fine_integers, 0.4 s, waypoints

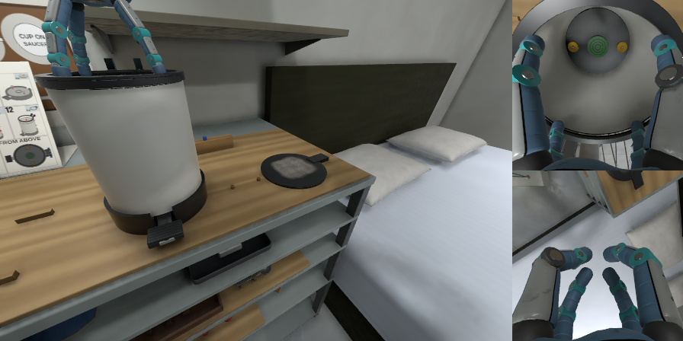R 424 -268 387, 21 1 -98, 69 -71 14, 21, tips 0 -17 123, 17 0 123, 0 17 123, -17 0 123. L 471 201 258, 0 0 -100, 95 -30 0, 126, tips 0 72 123, 72 0 123, 0 -72 123, -72 0 124. Base. Head 0 32. Camera 166 0 273, 85 0 -52, 0 -100 0
42364,-26781,38679,28226,11669,3020,2069,0,-1691,12324,1733,0,12288,0,1718,12335,-1711,0,12323,47113,20076,25817,25320,18587,15,12610,0,7227,12303,7194,0,12344,0,-7157,12338,-7191,0,12371,0,0,0,3,5503

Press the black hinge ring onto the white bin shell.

42355,-26781,38653,28226,11670,3022,2128,0,-1747,12386,1699,0,12365,0,1769,12348,-1682,0,12337,47102,20091,25116,25321,18595,22,12610,0,7731,12037,8093,0,11944,0,-8259,11839,-8087,0,11939,-3,0,-1,4,5502
